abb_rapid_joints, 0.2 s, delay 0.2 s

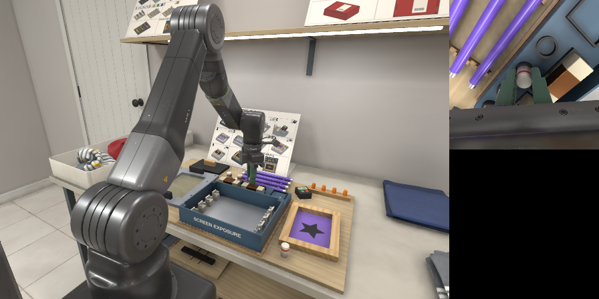R joints -5 48 81 0 51 51, 598 -17 868, 0 0 -100, -71 -70 0, 19. Torso joints 449. Base. Camera -158 -326 1286, 82 46 -34, 49 -87 0
MoveAbsJ [-5.2,47.5,81.3,-0.2,50.9,50.6], vmax, fine, tool0;
g_MoveTo 19.3;
Set_torso [449.4];
Set_base [0.0,0.0,0.0];

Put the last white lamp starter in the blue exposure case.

MoveAbsJ [-5.2,46.7,81.1,-0.2,52.0,50.6], vmax, fine, tool0;
g_MoveTo 29.3;
Set_base [0.1,0.0,0.0];
